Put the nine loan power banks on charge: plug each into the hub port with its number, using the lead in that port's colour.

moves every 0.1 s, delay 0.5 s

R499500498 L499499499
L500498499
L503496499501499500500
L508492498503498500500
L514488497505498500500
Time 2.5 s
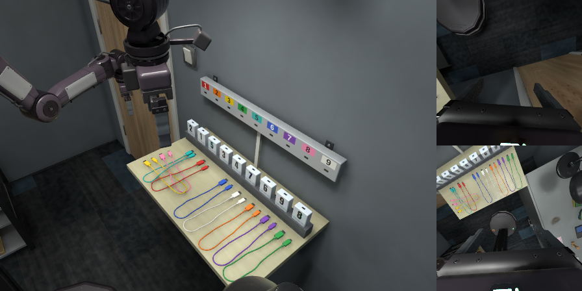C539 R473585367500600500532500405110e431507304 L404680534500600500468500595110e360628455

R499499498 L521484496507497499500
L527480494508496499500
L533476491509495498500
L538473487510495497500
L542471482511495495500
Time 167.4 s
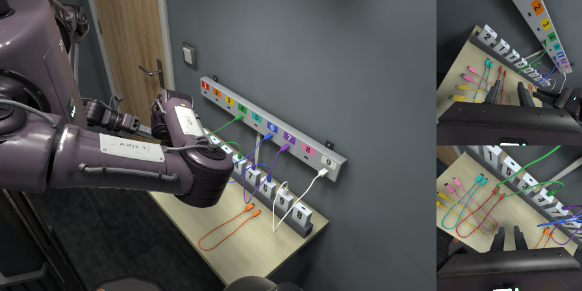C539 R475671431522593528597478495020e492592345 L448662459584552514550433445036e380579504

R468515499499480507500
R479510499500487505500
R490505499500493502500
R496501499
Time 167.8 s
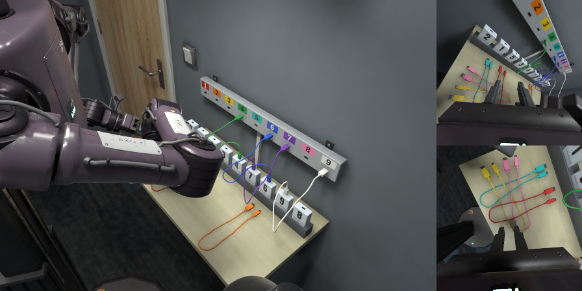C539 R453683432497598522589493544020e487596352 L448662459584552514550433445036e380579504

hold
hold
hold
hold
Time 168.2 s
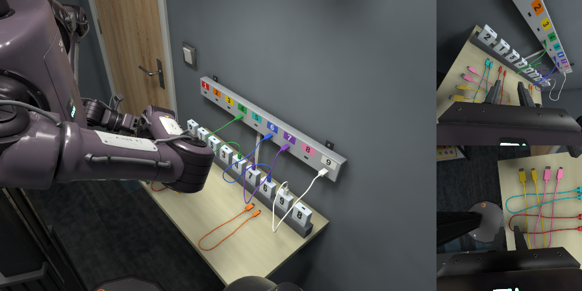C539 R443688432485597518578500563020e485598355 L448662459584552514550433445036e380579504

hold
L500498499
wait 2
R499500499
R499506499
R499513499
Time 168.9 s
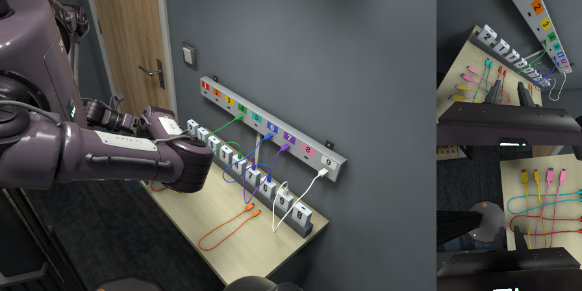C539 R443688432485597518577500563020e484598355 L448662459584552514550433445036e380579504

R500517499
R500517499e495504503
R499516500501500500500e495503503
R499514500
R500508499
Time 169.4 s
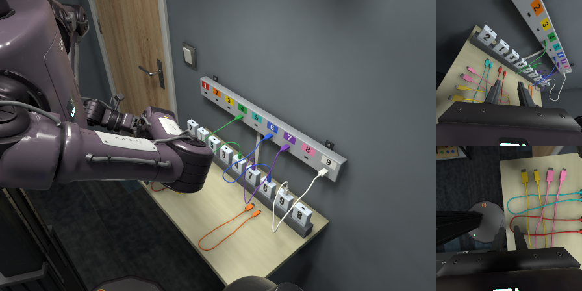C539 R443690432485597519578500563020e483599356 L448661459584552514550433446036e380579504

hold
hold
R499499499500500500480
hold
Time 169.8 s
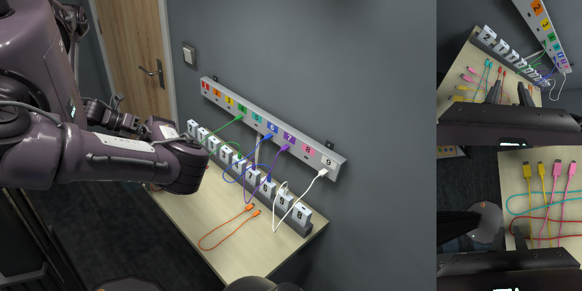C539 R443697433485597519578500563020e482601356 L448661459584552514550433445036e380579504

hold
hold
hold
hold
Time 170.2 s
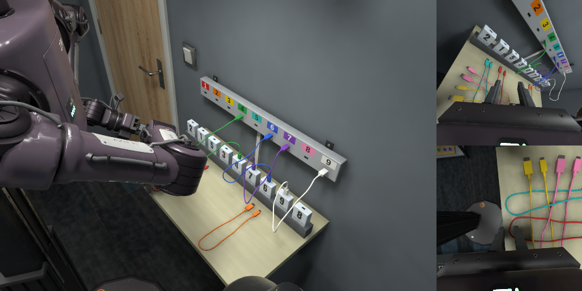C539 R443699433485597519578500563020e481601357 L448661459584552514550433445036e380579504

hold
hold
R495495495
R490489491501500500500
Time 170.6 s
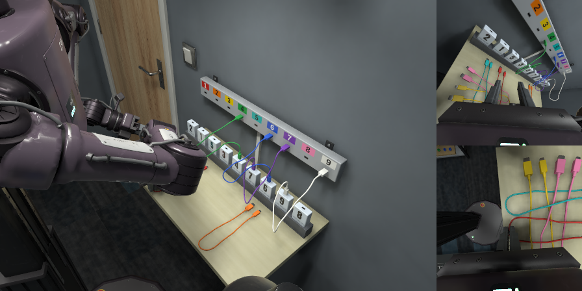C539 R443699433485597519578500563002e481601357 L448661459584552514550433445036e380579504

R487484489503500500500
R485480489506501500500
R485475491509501500500
R487471492509500501500
R491468493508498502500
R494465495506497502500e513486487
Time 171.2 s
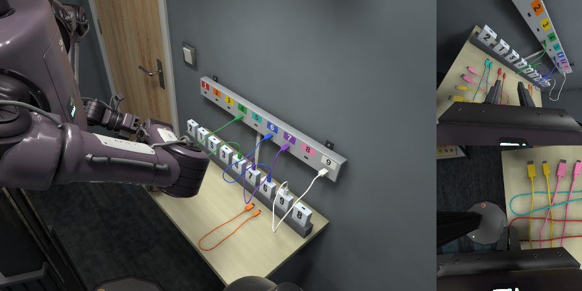C539 R439695430485597521578499563002e483601353 L448661459584552514550433445036e380579504

R497463495504496502500e513483492
R500462496503495502500
R501462496503495502500
R502461496503495502500
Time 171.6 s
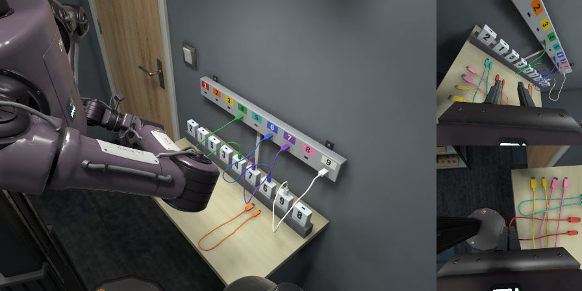C539 R434683427484593533578491563002e488599344 L448661459584552514550433445036e380579504

R504461496504496501500
R506461497504497500500
R509461498505498499500e508479492
R511462500505499498500e509478491
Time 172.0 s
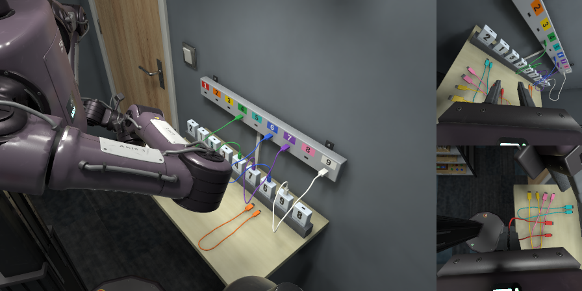C539 R434666425479590537574490567002e493592340 L448661459584552514550433446036e380579504

R513462501506500497500e507479491 L499500499
R514464501506501496500
R512470500505501496500
R508478500503501497500
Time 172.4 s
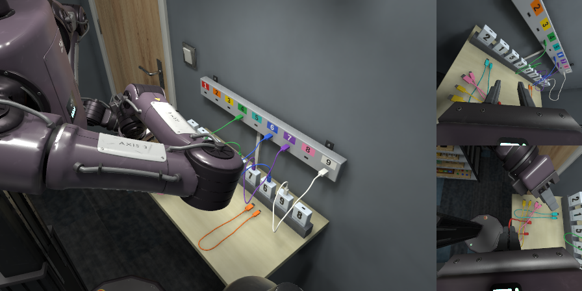C539 R437651424476588541570487570002e496586337 L448661459584552514550433445036e380579504

R504488500
R501496500501500500500
hold
hold
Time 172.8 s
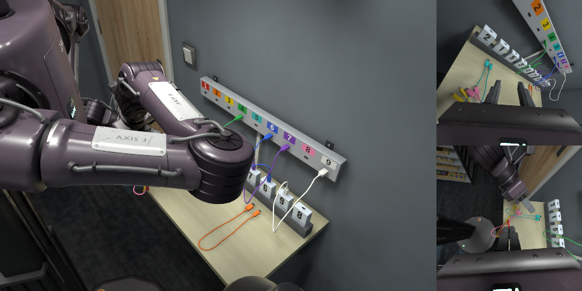C539 R443634425481585549570476568002e500576332 L448662459584552514550433445036e380579504

R499499498
hold
hold
hold
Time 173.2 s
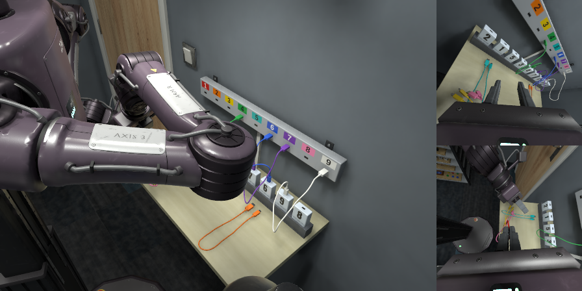C539 R445631426482585550570475567002e500574331 L448662459584552514550433446036e380579504

hold
hold
hold
hold
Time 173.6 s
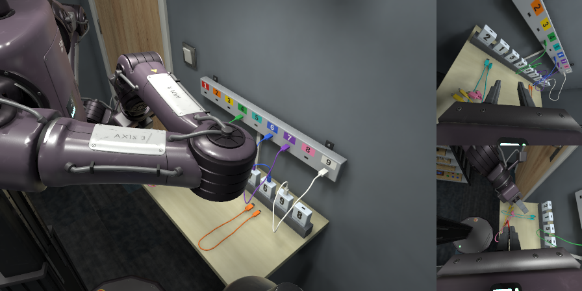C539 R445631426482585550570475567002e500574331 L448662459584552514550433445036e380579504

hold
hold
hold
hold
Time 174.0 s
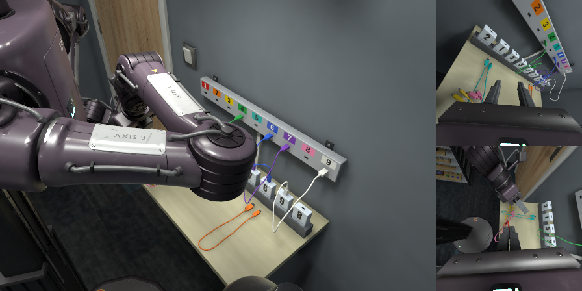C539 R445631426482585550570475567002e500574331 L448662459584552514550433446036e380579504

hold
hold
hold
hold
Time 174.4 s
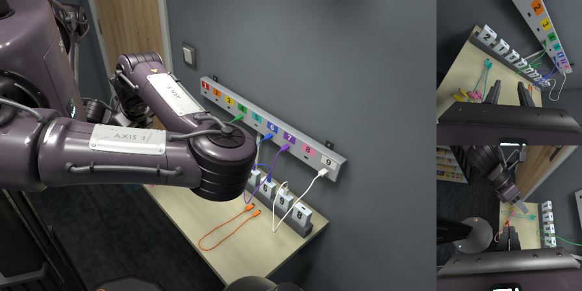C539 R445631426482585550570475567002e500574331 L448662459584552514550433445036e380579504

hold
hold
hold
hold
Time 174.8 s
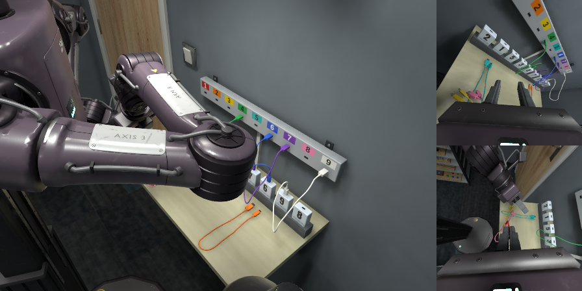C539 R445631426482585550570475567002e500574331 L448662459584552514550433445036e380579504

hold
R508497499501496501500
R517495499502491503500
R524494499503487506500
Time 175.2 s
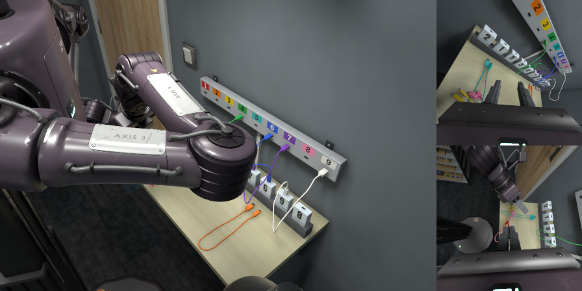C539 R445631426482585550570475567002e500574331 L448662459584552514550433445036e380579504

R529492499504485507500
R531490499506484507500
R530490500506484507500
R525492500506487506500
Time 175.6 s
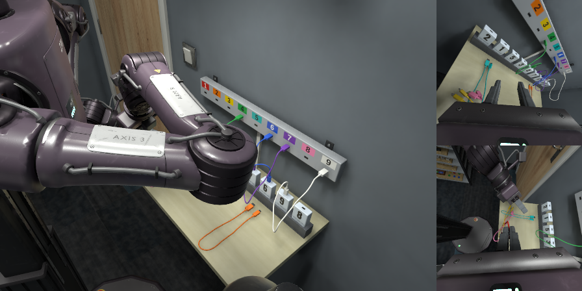C539 R448630426478584550566475571002e501574327 L448662459584552514550433446036e380579504

R519494500505491504500
R509496499503495502500
R502498498
R499500498
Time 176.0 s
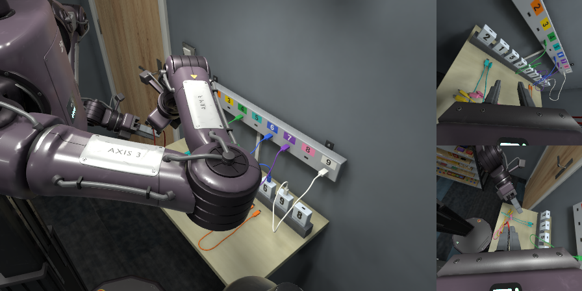C539 R462626426457576548550476583002e500574319 L448662459584552514550433445036e380579504

hold
hold
hold
hold
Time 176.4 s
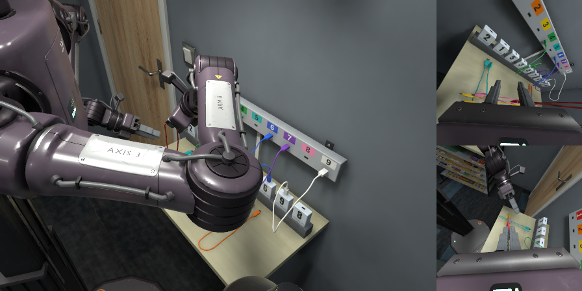C539 R467625426450572547543474586002e500573318 L448662459584552514550433445036e380579504

hold
hold
hold
hold
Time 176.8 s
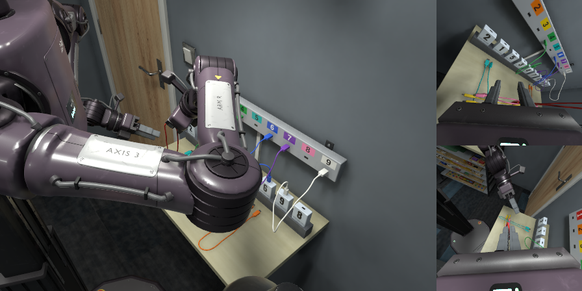C539 R467625426450572548544474586002e500573318 L448662459584552514550433446036e380579504

hold
hold
hold
hold
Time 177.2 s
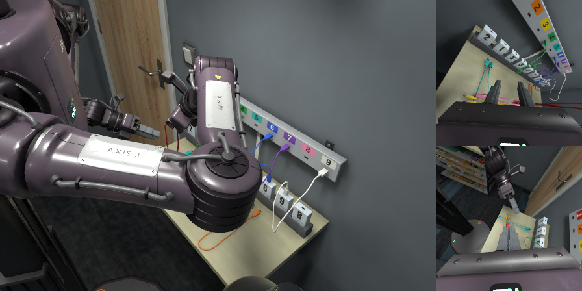C539 R467625426450572547544474586002e500573318 L448662459584552514550433445036e380579504

hold
hold
L495501493505502498486
L491504488511505497500
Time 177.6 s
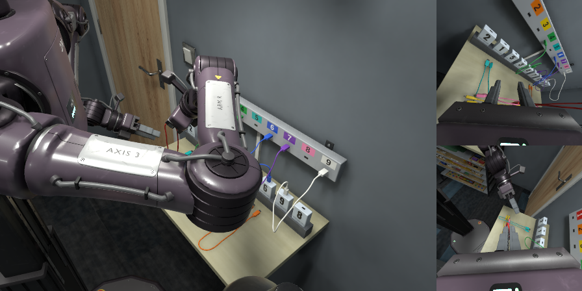C539 R467625426450572547544474586002e500573318 L448662459584552514550433446036e380579504

L489506484514507496500
L489506482516507495500e492530486
L488507480517507496500e480527482
L487515475522511497500e476528477
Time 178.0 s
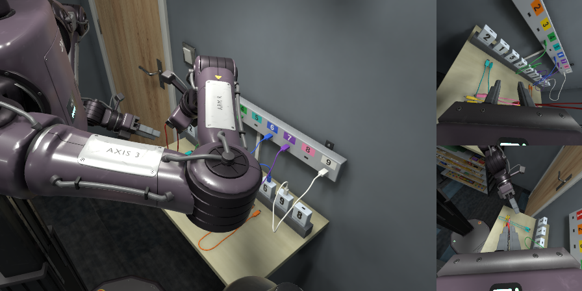C539 R467625426450572547544474586002e500573318 L447662458585551514549434443036e380581504

L488523467528515497500e479533472
L493530464527518499500e483528473
L500534465523520502500e486519479
L505534469519519503500e490513484
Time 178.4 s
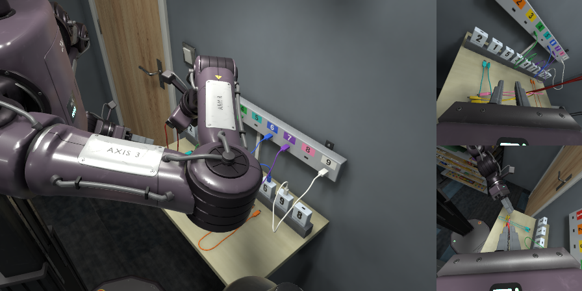C539 R467625426450572547544474586002e500573318 L444664452589543516539445427022e379590500

L506530474515516503500e497512488
L504523480511513502500
R499499499 L503515486507509501500
L501508492504505501500
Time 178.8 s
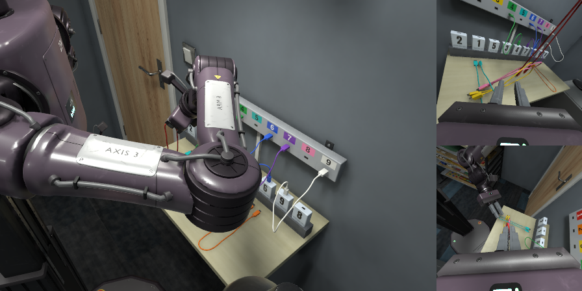C539 R467625426450572548544474586002e500573318 L440676439593536509518477404022e369603488

hold
hold
hold
hold
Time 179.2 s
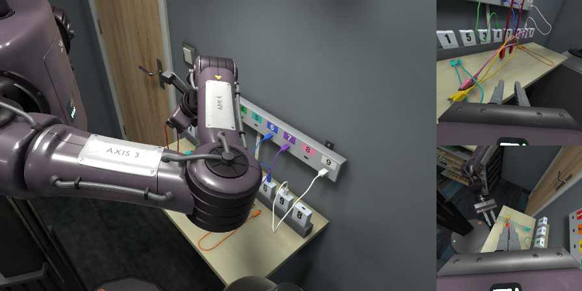C539 R467625426450572547544474586002e501573318 L443688428592538495495499400022e368610482

hold
hold
L502494505506502500512
L504489513513505501500
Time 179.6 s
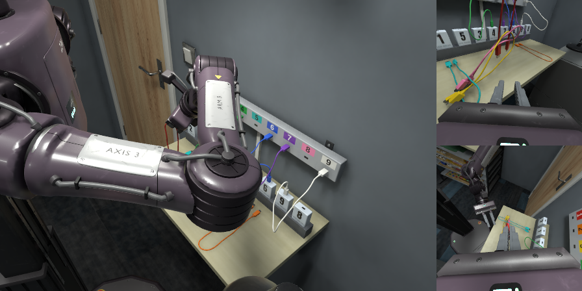C539 R467625427450572547544474586002e501573318 L443689428592539494494500400022e368610482

L506484521520507502500
L509481525524508503500
L514483524522508503500
L518489519518507502500
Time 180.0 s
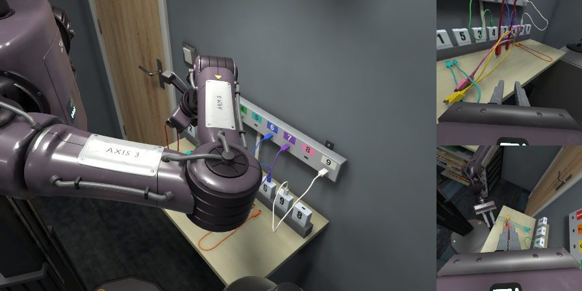C539 R467625426450572548544474586002e501573318 L443688429592539494492503400022e368609483

L520498511511504501500
L519506503
L517508499
L514507498500500500466
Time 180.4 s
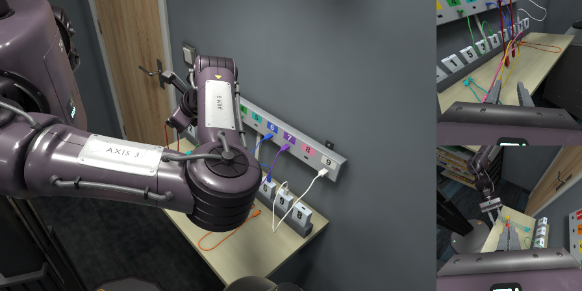C539 R467625427450572547544474586002e501573318 L447681439590544497480534408034e371600492

L508504499
hold
hold
hold
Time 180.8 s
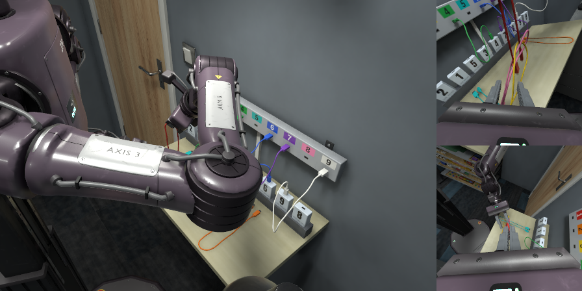C539 R467625426450572547544474586002e501573318 L456683442589545498477542412034e374600493

hold
hold
hold
hold
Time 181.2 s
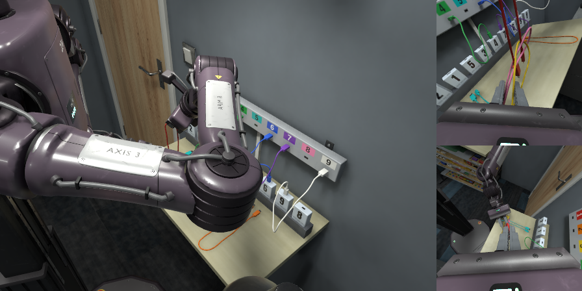C539 R467625427450572547544474586002e501573318 L458684442589546498477542412004e375601492

hold
hold
hold
hold
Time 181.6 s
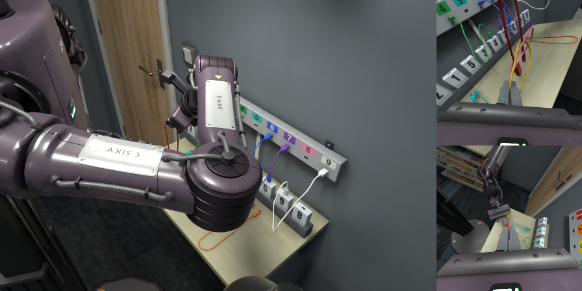C539 R467625427450572547544474586002e501573318 L458684442589546498477542412003e375601492

hold
hold
R499498498
R499490498501500500500
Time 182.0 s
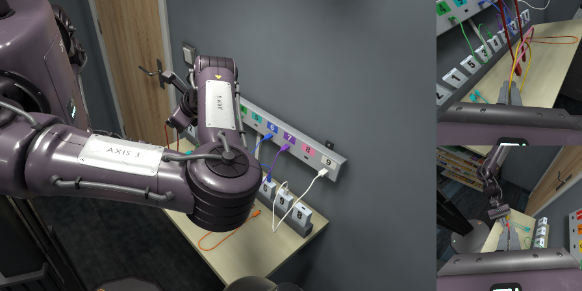C539 R467625427450572547544474586002e501573318 L458684442589546498477542412003e375601492

R500481498503500500500
R501474497505500500500e500491490
R500472497506500500500
R500474497505500500500
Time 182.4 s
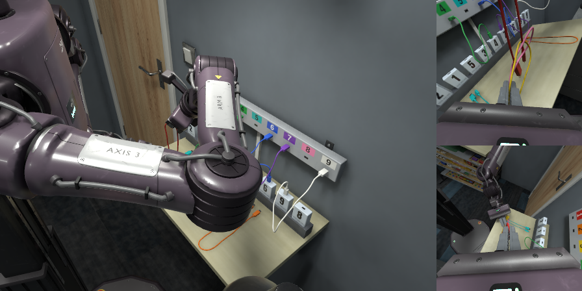C539 R467625426450572547544474586002e501573318 L458684442589546498477542412003e375601492

R500478497504500501500
R500486499 L499500499
R500494499
R500497499501500500500
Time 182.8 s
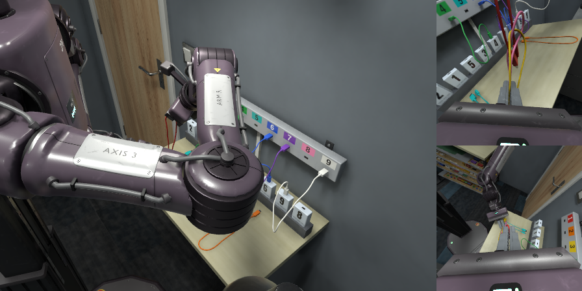C539 R468615426450569552544468584002e501570315 L458684442589545498477542412003e375601492

R500497498
hold
hold
hold
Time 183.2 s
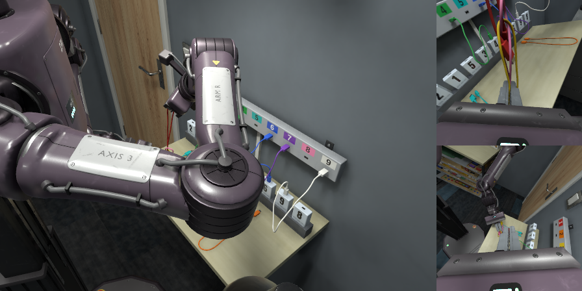C539 R468610426449567554544466583002e500569313 L459683442589545498477542412003e375601492

hold
hold
hold
R500492497
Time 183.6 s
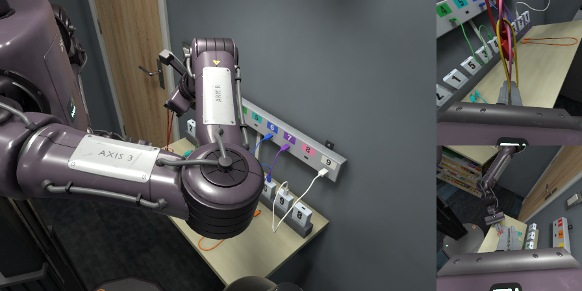C539 R468609426450567554544466583002e500569313 L459683442589545498477542412003e375601492

R501487496
R502484496
R502483495
R502482495
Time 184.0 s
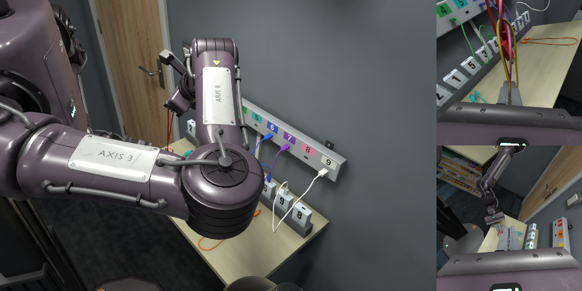C539 R468609426450567554544466583002e500569313 L459683442589545498477542412003e375601492

R502485495
R501490497
hold
hold
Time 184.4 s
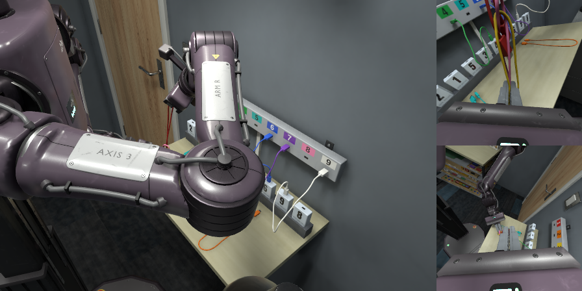C539 R468605425450567554544466583002e501567312 L459683442589545498477542412003e375601492

hold
hold
hold
hold
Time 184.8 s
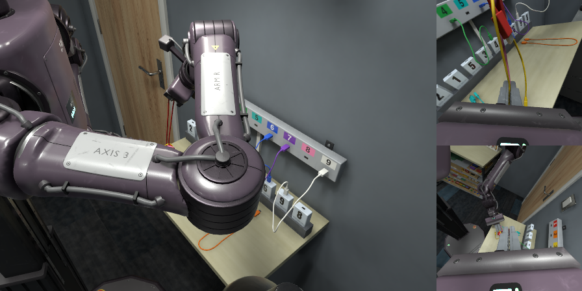C539 R469601424450567554544466583002e501565312 L459683442589545498477542412003e375601492

hold
hold
hold
hold
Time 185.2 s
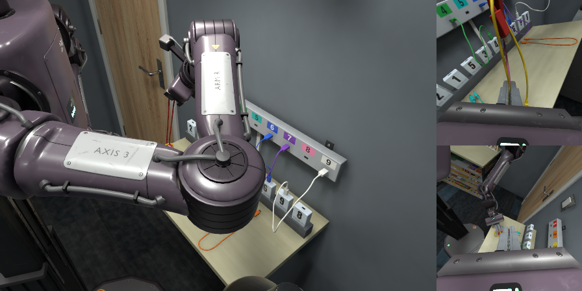C539 R469601425450567554544466583002e501565312 L459683442589545498477542412003e375601492

hold
hold
hold
hold
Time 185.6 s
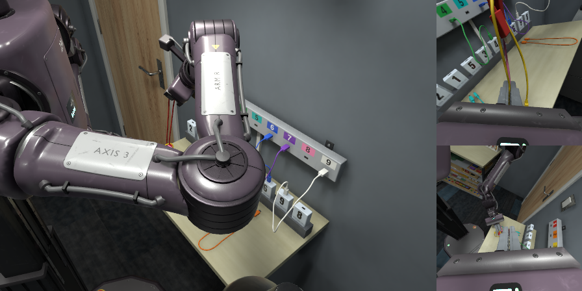C539 R469601424450567554544466583002e501565312 L459683442589545498477542412003e375601492

hold
hold
hold
hold
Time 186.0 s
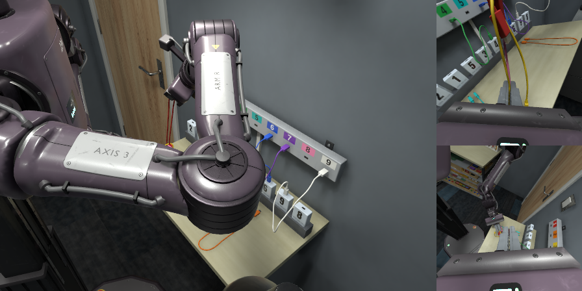C539 R469601424450567554544466583002e501565312 L459683442589545498477542412003e375601492

hold
R500492496
R501487495
R502484496
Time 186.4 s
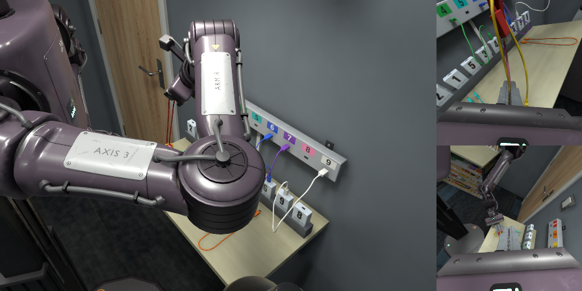C539 R469601424450567554544466583002e501565312 L459683442589545498477542412003e375601492

R502483496
R502485496
hold
hold
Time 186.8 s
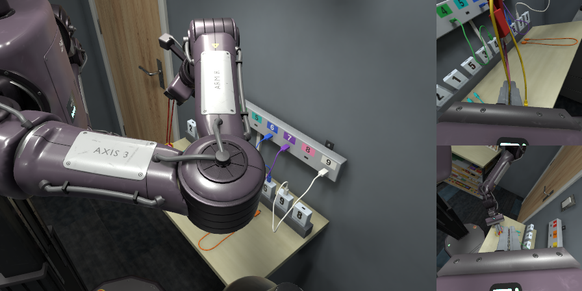C539 R469600424450567554544466583002e501565312 L459682442590544498477542412003e375601492

hold
hold
R502499499501500499500
R501508499500500498500
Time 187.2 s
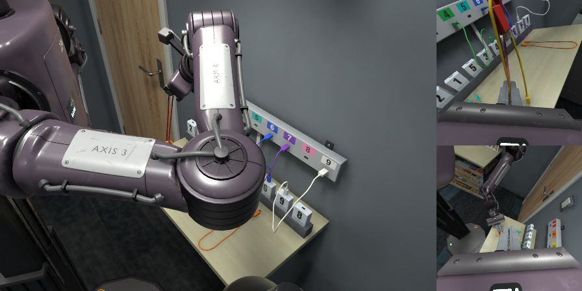C539 R469597423450568553544467584002e501563312 L459681441590543498478542412003e375601492

R501517499499501497500
R501524498499501496500 L497505500501500502500
R501530497498500495500e500504501 L499504499503501504500
R501531497497501495500 L500505497506502507500e518498508
R502526497497501495500 L500507497507502510500e536497512
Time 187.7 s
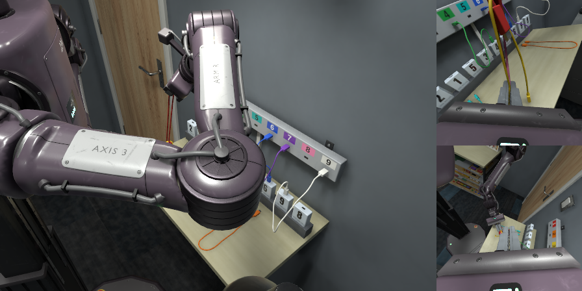C539 R469599424450568553543466584002e501564312 L459682442590544498478542412003e375601492

R503521496498501495500 L500508499508502511500e542495512
R503519496498501495500 L499508500508503512500e541494509
R503520496498501494500 L498511498510504516500e540492508
R503524496497501494500 L498515498513506521500e533490507
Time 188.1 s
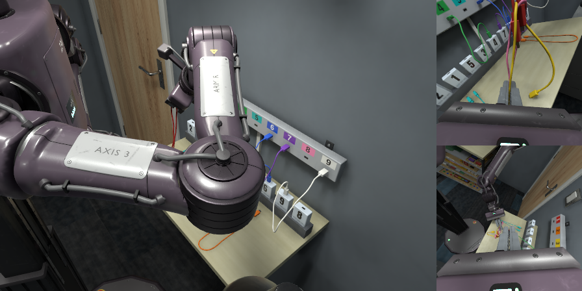C539 R470610423455573552542466584002e501566313 L458685442587549499474544414003e378601494

R504527496497501493500 L497515498514507522500e522490505
R505529495497501493500 L497513498513507521500
R504526496497501493500 L498510499510506518500
R503522496498501494500 L498507499506505513500
